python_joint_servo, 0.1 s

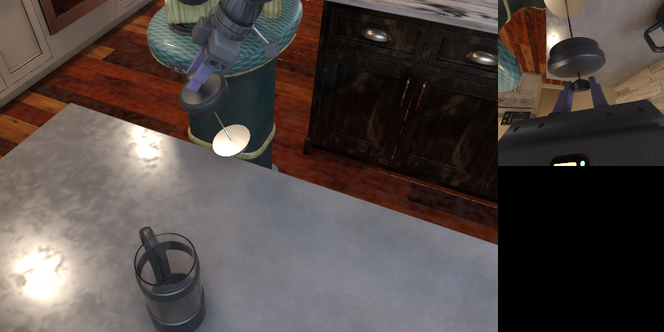R joints -39 17 12 124 -37 62 -48, 352 172 1198, 21 -50 -84, 85 51 -10, 30. Torso joints 831. Camera 922 560 1658, -63 -31 -71, -43 90 -1
arm.servo_j([-0.689, 0.299, 0.201, 2.160, -0.642, 1.091, -0.831])
arm.gripper.move(0.030)
torso.move(0.831)

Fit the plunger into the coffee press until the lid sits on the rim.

arm.servo_j([-0.772, 0.245, 0.211, 2.173, -0.856, 1.180, -0.813])
arm.gripper.move(0.000)
